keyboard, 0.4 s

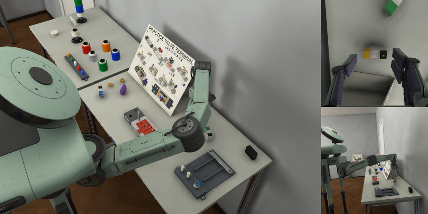R 182 1040 1008, 0 100 0, -71 0 -70, 72. Base. Camera 1115, 1 71 70, 100 -1 0

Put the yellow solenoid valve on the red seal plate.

> f11 e1
